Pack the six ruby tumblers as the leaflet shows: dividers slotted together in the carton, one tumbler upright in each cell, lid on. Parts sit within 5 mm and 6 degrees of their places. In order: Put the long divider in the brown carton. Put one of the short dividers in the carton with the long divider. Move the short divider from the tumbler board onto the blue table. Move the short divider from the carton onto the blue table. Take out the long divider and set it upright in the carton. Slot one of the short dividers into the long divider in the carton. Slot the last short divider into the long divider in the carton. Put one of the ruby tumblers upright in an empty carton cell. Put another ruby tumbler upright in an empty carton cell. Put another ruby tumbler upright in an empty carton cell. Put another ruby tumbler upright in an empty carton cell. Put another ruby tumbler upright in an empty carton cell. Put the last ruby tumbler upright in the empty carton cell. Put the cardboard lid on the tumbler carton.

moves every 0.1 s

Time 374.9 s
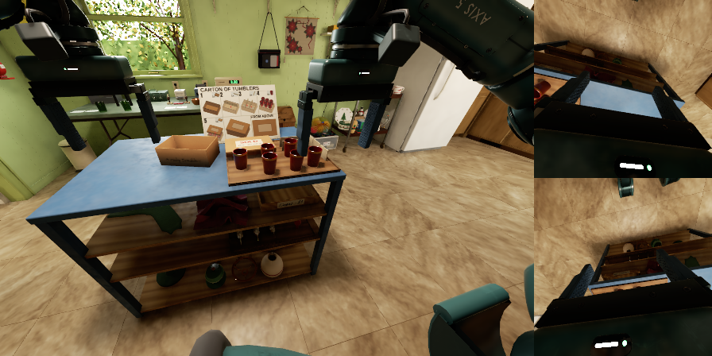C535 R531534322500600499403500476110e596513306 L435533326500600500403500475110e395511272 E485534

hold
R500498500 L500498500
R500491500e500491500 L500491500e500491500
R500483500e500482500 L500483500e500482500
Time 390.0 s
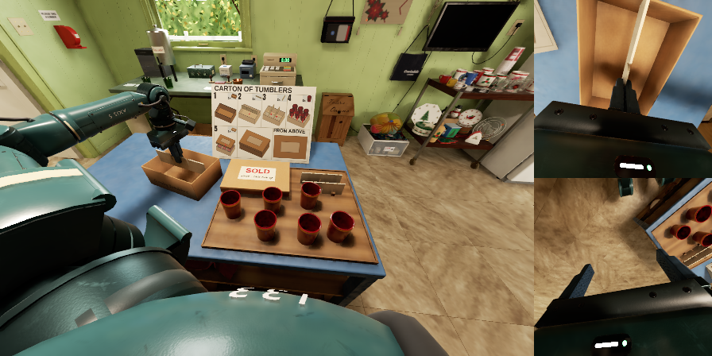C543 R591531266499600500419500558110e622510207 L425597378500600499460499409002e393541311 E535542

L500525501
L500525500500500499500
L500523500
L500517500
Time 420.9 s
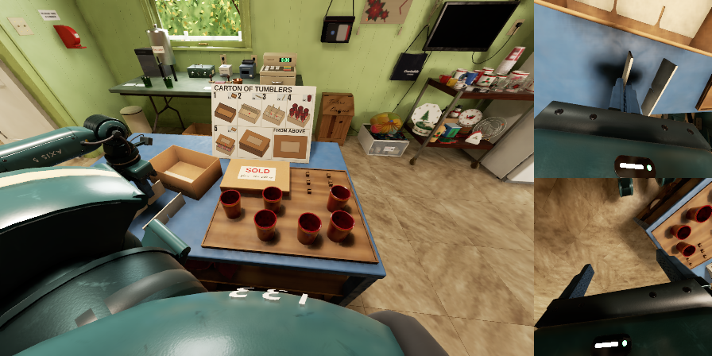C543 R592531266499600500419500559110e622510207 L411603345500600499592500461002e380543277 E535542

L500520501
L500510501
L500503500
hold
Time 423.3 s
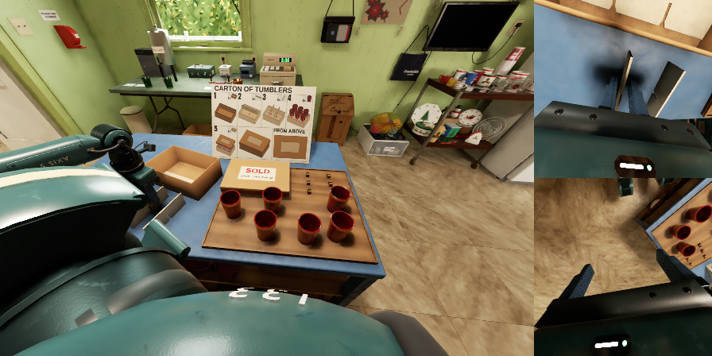C543 R592531266499600500419500558110e622510207 L411607345500600500592500461020e380543277 E535542

L500468500500501500500
L500461500500502500500e500500499
L500465504500506500500e500500503
L499475510500512500500e501499510
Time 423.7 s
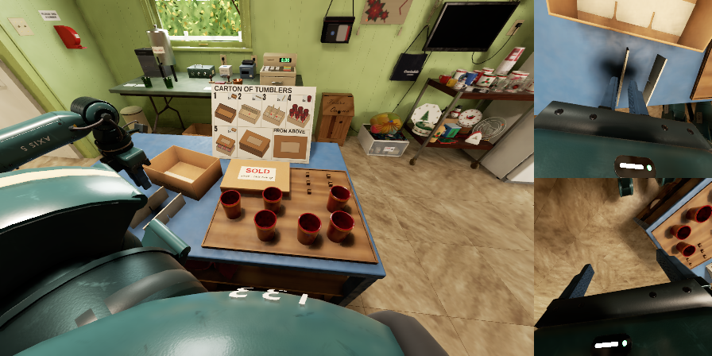C543 R592531266499600500419500558110e622510207 L411593346500600500590500457020e380542277 E535542

L499486513500517500500e502498514
L499493514500518500540e502499513
L499497514500518500540e502499513
L499499514500519500540e502498512
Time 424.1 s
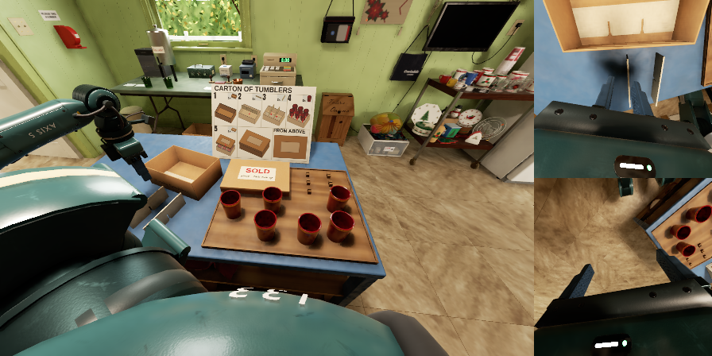C543 R591531266499600500419500558110e622510207 L410589352500600500576500435030e381542283 E535542

L499500513500519501534e503500513
L499500513500518501500
L499500514500518500500
L500500514500518500500
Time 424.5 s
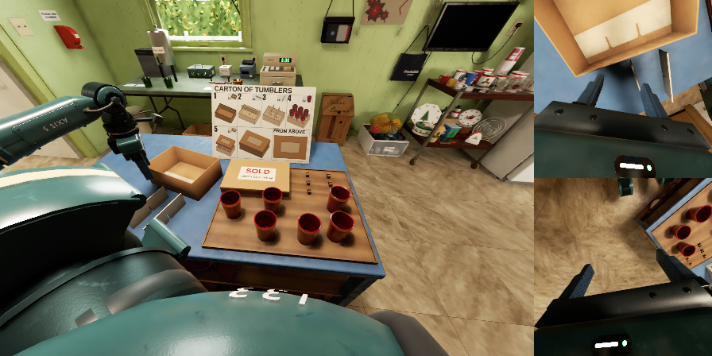C543 R591531266499600500419500558110e622510207 L410589358500600500551500414064e382541288 E535542

L499500514501518500500
L499500514501518500500
L499500513500518500500
L500500514500518500500
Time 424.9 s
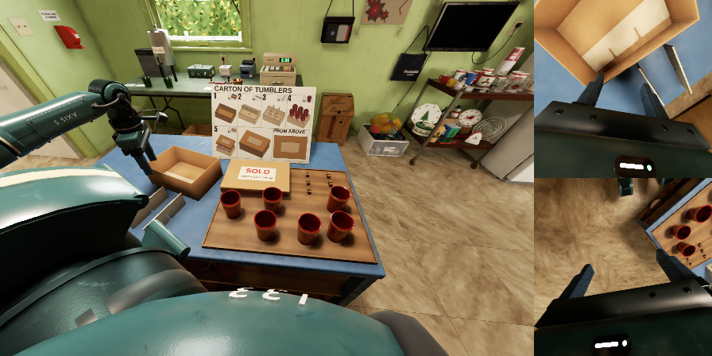C543 R592531266499600500419500558110e622510207 L410589364500600500526500403064e384540293 E535542

L499500514500518500500
L499500514501518501500
L499500514501518501500
L499500514500518500500e506503511
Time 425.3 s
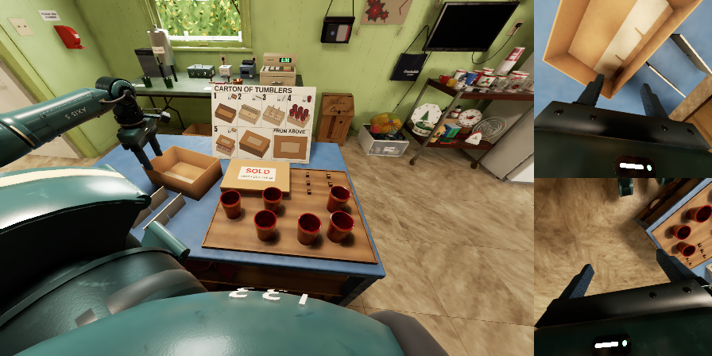C543 R592531266499600500419500558110e622510207 L409589370500600500498500400064e386540298 E535542

L499501515500518500500
L499501516500518500500
L499501517500518500500
L499502519500517500500
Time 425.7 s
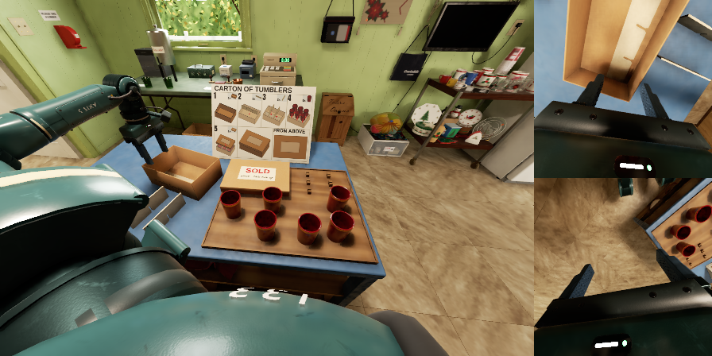C543 R591531266499600500419500558110e622510207 L409590378501600500471500404064e389540304 E535542

L499503519501514501500
L499504517501510501500
L499503511500505500500
L500501505500502500500
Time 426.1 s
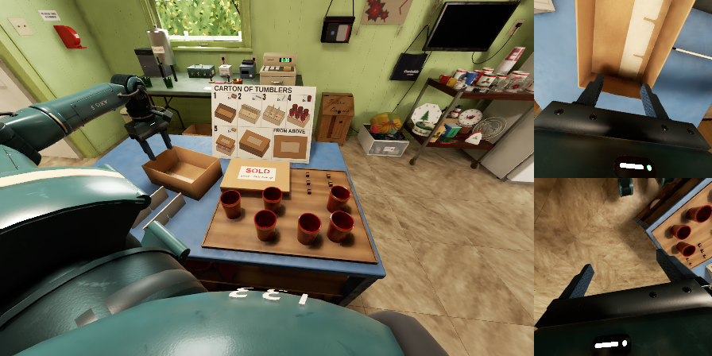C543 R591531266499600500419500558110e622510207 L409591384500600500459500409064e392539310 E535542

hold
L500500500
hold
hold
L500511501
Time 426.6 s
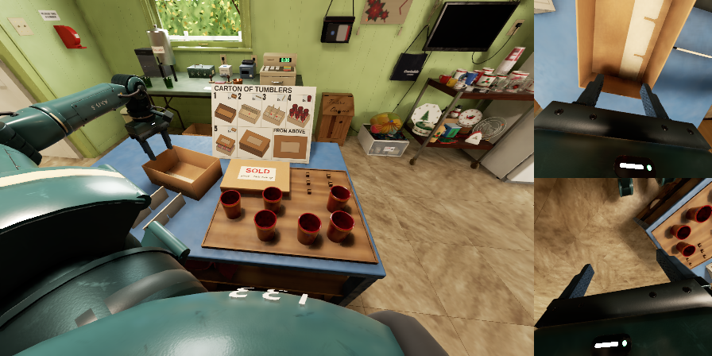C543 R592531266499600500419500558110e622510207 L409591384500600501459500409064e392539310 E535542

L500522501499499500500
L500530501
L501533501
L501533500
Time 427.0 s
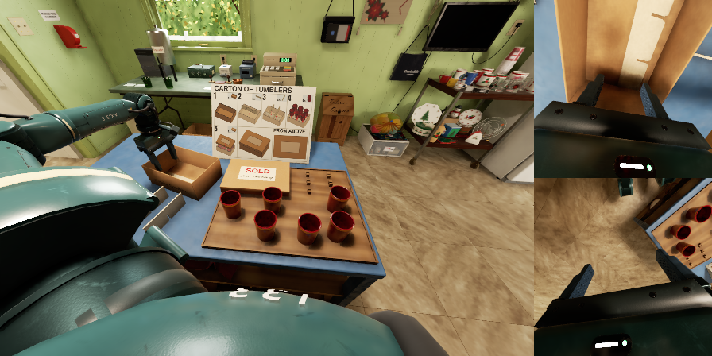C543 R592531266499600500419500558110e622510207 L409605384500600499460499408064e393539312 E535542

L500530500
L500524500
L500517500
L500509500
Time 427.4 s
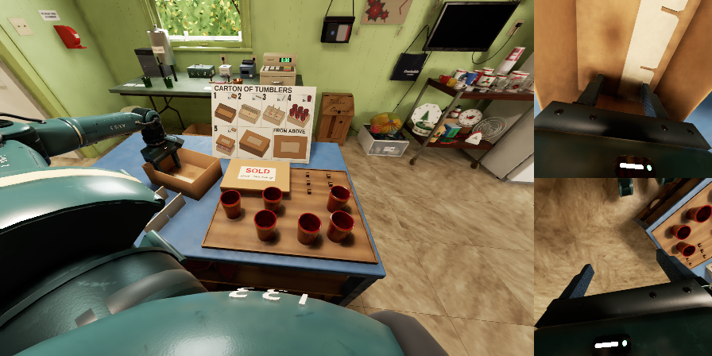C543 R592531266499600500419500558110e622510207 L409614384500600499460499408064e394540313 E535542

hold
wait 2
L500500500
L500501500
L500502500
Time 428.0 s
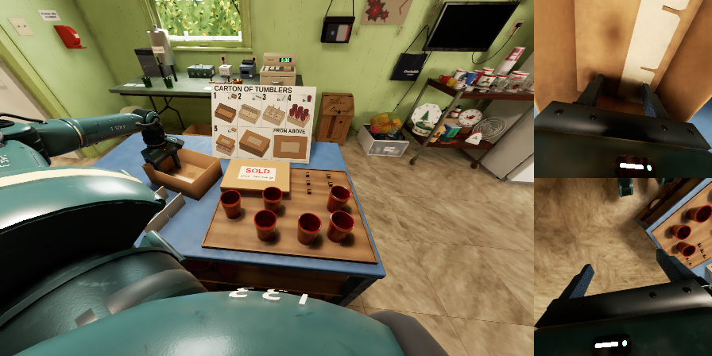C543 R592531266499600500419500558110e622510207 L409615384500600500460500408064e394540313 E535542

L500503500
L500503500
L500503500
L500500500
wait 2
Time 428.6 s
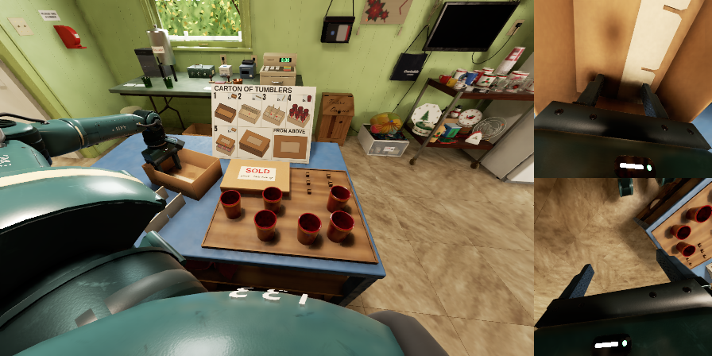C543 R591531266499600500419500558110e622510207 L409615384500600500460499408064e394540314 E535542

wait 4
L500501500
L501501503
L503501505
L504501507
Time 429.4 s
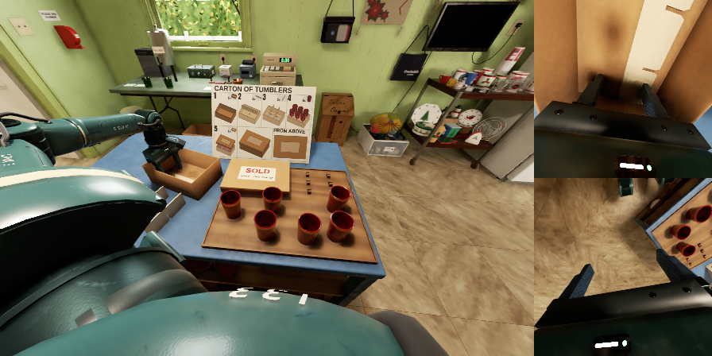C543 R591531266499600500419500558110e622510207 L409615386500600499460499408065e395540315 E535542

L504501508
L503501508
L503500507
L502498504
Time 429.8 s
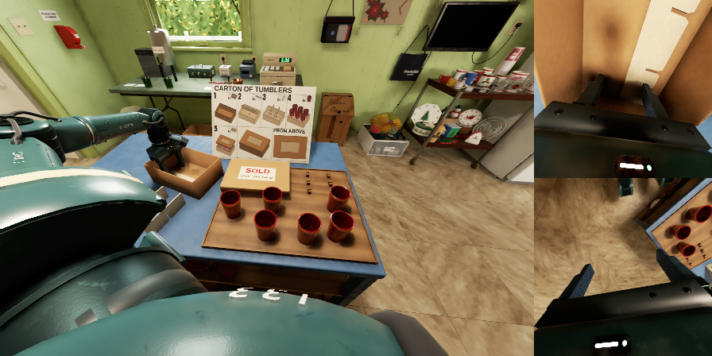C543 R591531266499600500419500558110e622510207 L411615388500600499460499408064e397541317 E535542

L500497501
L498497496
L496498491
L495499490
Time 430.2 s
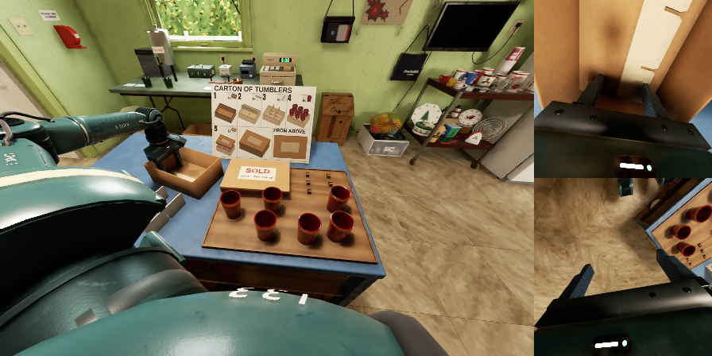C543 R592531266499600500419500558110e622510207 L410614387500600500460500408064e396540316 E535542

L496500491
L498501494
hold
hold
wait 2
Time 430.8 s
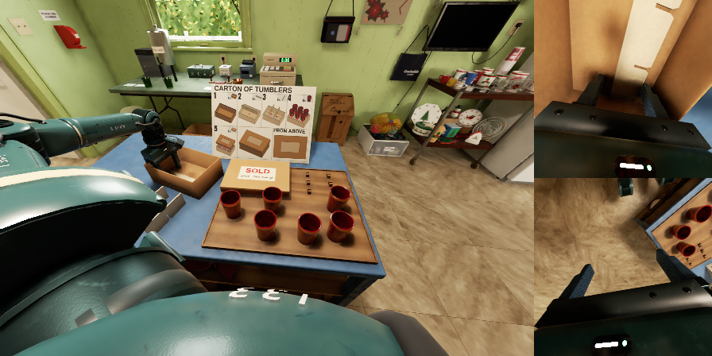C543 R591531266499600500419500558110e622510207 L409614384500600500460500408064e394540313 E535542

L499500499500501500500
L498500497500503500500
L498501496
L500503498
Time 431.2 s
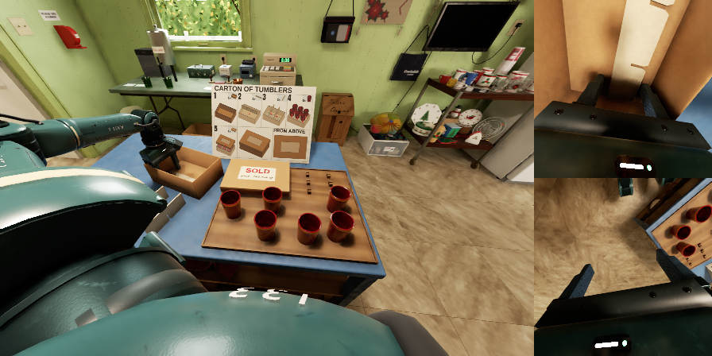C543 R592531266499600500419500558110e622510207 L408615383500600500457500410064e394540312 E535542

L500503500
L500503500
L500503500
L500503500
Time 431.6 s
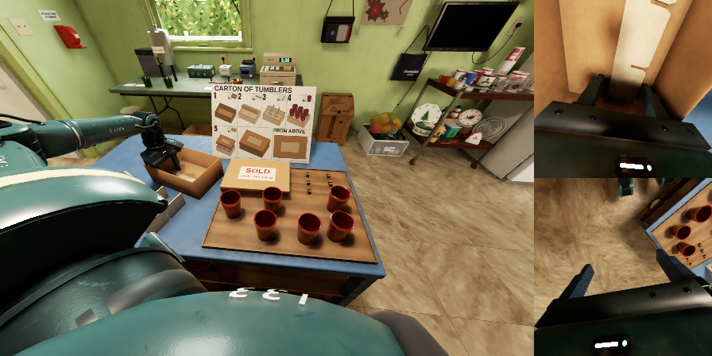C543 R591531266499600500419500558110e622510207 L408616383500600500458499409064e394540313 E535542

L500502500
L500500500
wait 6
L500500500500500500484
hold
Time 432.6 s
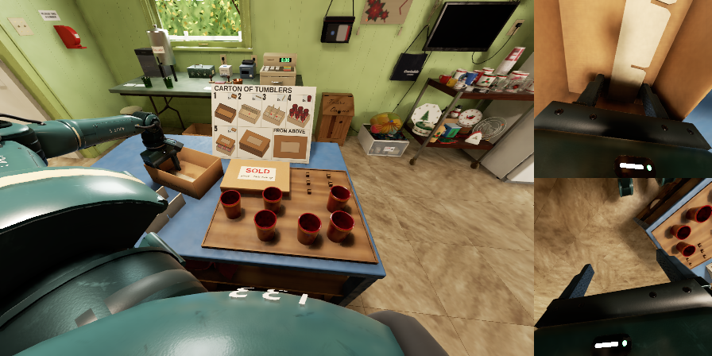C543 R592531266499600500419500558110e622510207 L408616383500600499458499409062e394540313 E535542

hold
hold
hold
hold
L500495500
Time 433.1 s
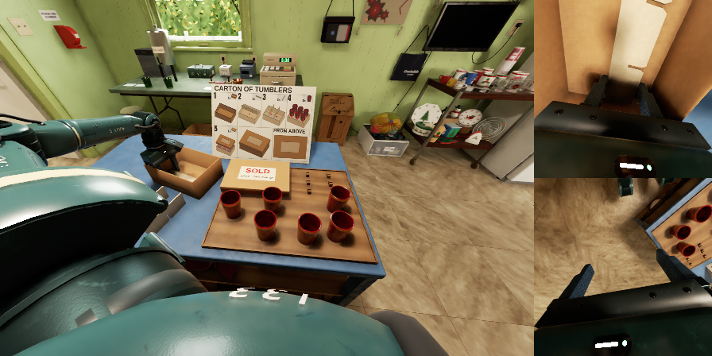C543 R592531266499600500419500558110e622510207 L408616383500600500457499409052e394540313 E535542

L499490499500499500500
L499486499500498500500
L499483500
L499480500
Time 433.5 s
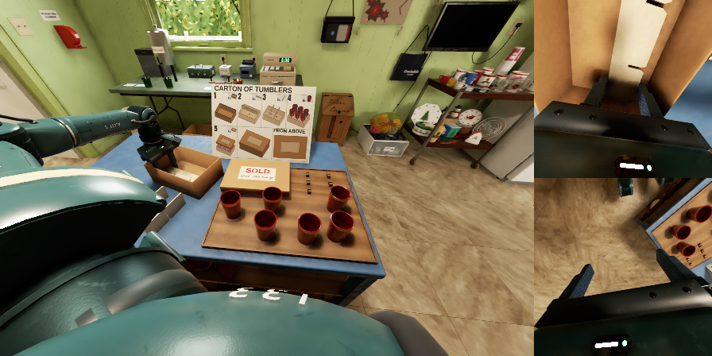C543 R592531266499600500419500558110e622510207 L408610383500600500459500409051e393539311 E535542

L500480500
L500480500
L500480500
L500480500
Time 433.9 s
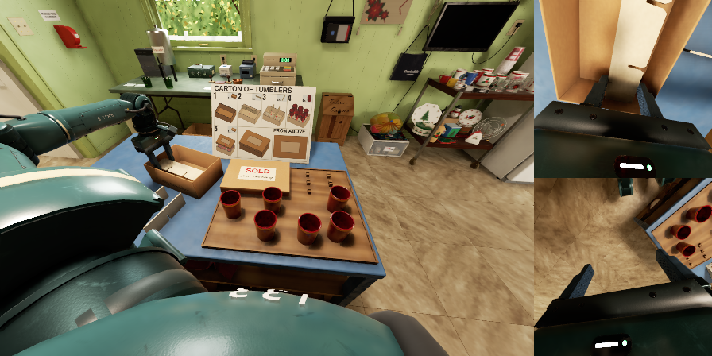C543 R591531266499600500419500558110e622510207 L408602383500600500459500409051e392539310 E535542

L500480500
L499478500
L499476500
L500478500
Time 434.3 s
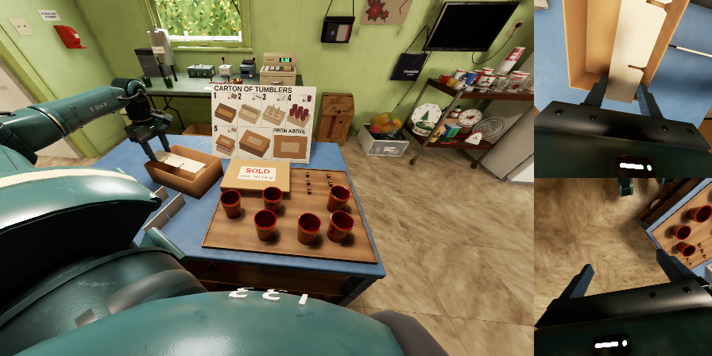C543 R591531266499600500419500558110e622510207 L407592383500600500459500409051e392538310 E535542

L500482500
L500489500
hold
hold
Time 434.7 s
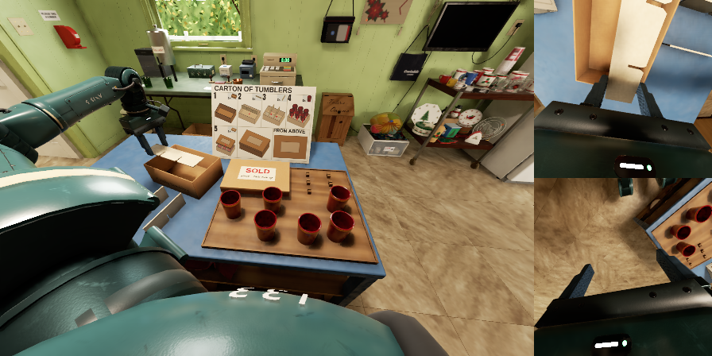C543 R591531266499600500419500558110e622510207 L408586383500600499459499409051e392538310 E535542

L500500500
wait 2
B498502500
B494506500
B487512500
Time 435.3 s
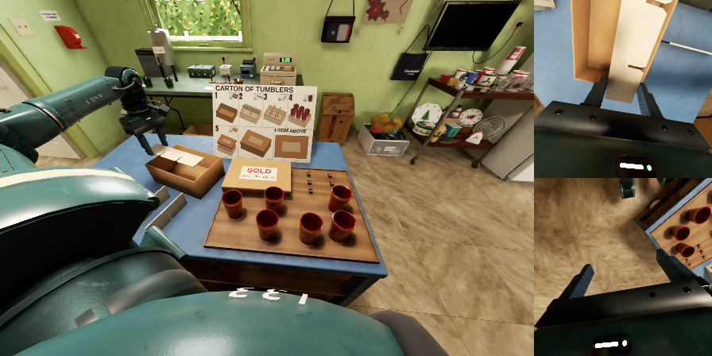C543 R591531266499600500419499558110e622510207 L407586383500600499459499409051e392538310 E535542

B480519500
B473525500
B469529499
B466532499
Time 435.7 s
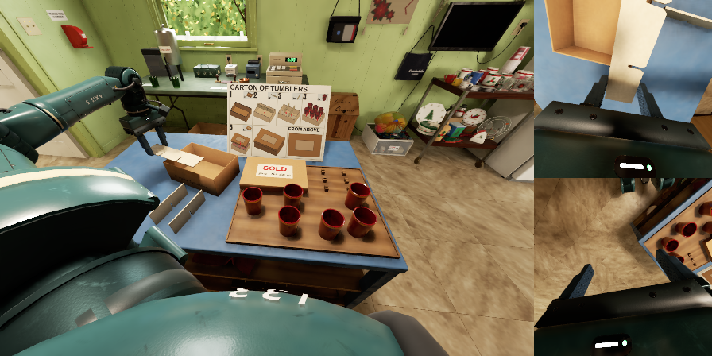C543 R592531266499600500419500558110e624510208 L408586383500600499459499409051e394538310 E535542

B464533500
B463534500
B464533500
B466531499
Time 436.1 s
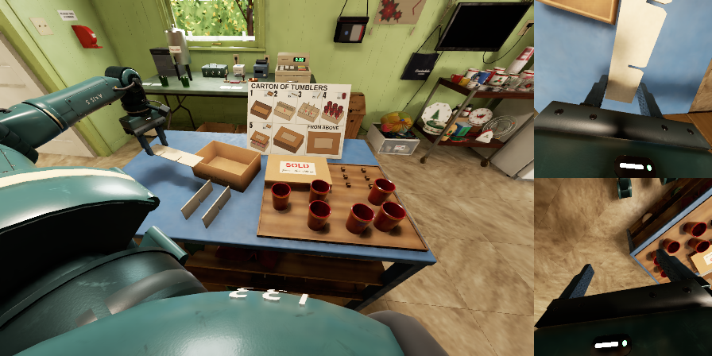C543 R592531266499600500419500558110e624510208 L408586383500600499459500409051e395538311 E535542

B470528499
B475524500
B481518500
B488511500
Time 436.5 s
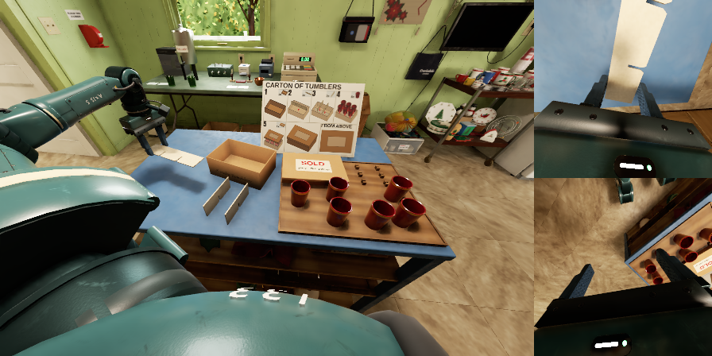C543 R592531266500600500419500558110e623510207 L408587383500600499459500409051e393538310 E535542

B494505500
B499503505
B502506515
B502512528
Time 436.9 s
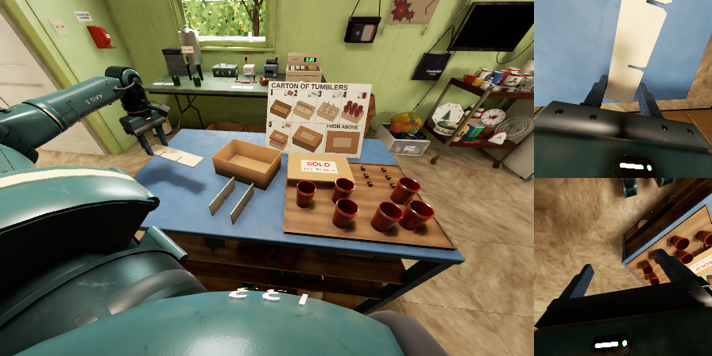C542 R591531266499600500419499558110e621510207 L408586383500600500459499409051e392538310 E535542

B502517539
B503522550
B503526559
B503529566
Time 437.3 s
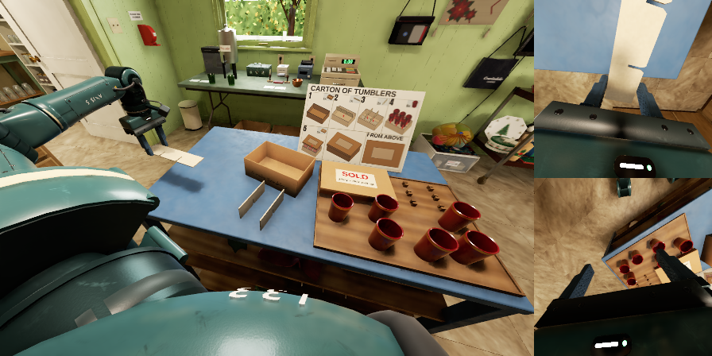C543 R591531266499600500419500558110e622510203 L407586383500600499459499409051e395538311 E535542

B503531572
B504533575
B504533576
B503532575
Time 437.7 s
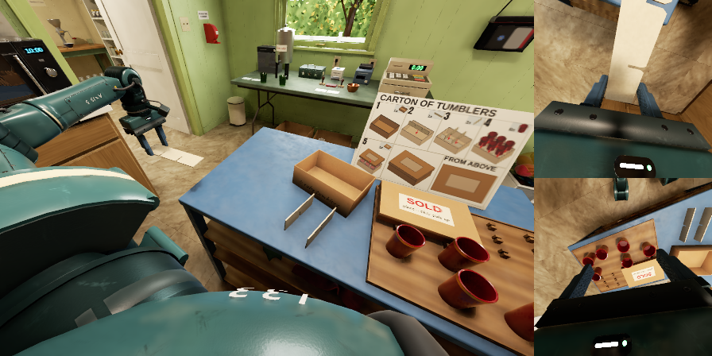C543 R591531266499600500419500558110e621510207 L408586383500600499459499409051e392538310 E535542

B503531573
B503529568
B503526560
B503522551
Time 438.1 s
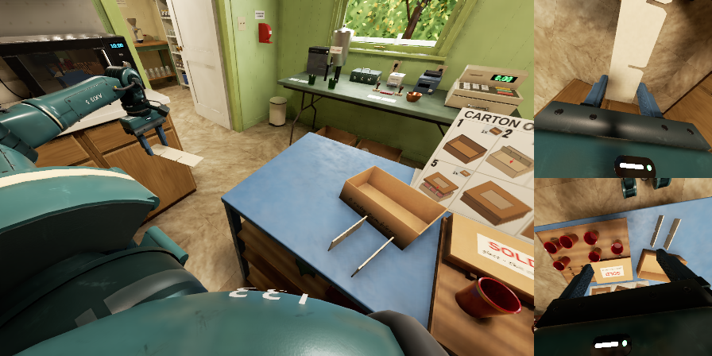C543 R592531266499600499419500558110e622510207 L408587383500600499459500409051e392538310 E535542

B503517541
B502513530
B501508518
hold
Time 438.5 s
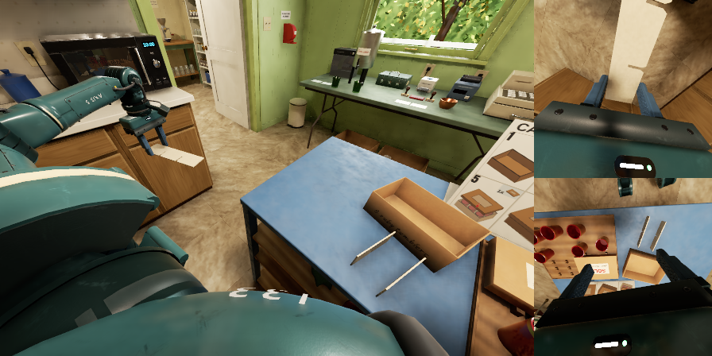C543 R592531266500600499419500559110e622510206 L408587383500600499459500409051e392538310 E535542

hold
hold
hold
hold
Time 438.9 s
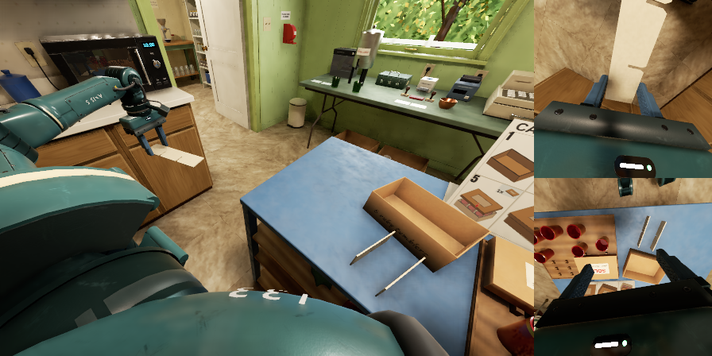C543 R592531266499600500419500558110e622510207 L408586383500600499459499409051e392538310 E535542

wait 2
E496500
E479499
E450498
E417497
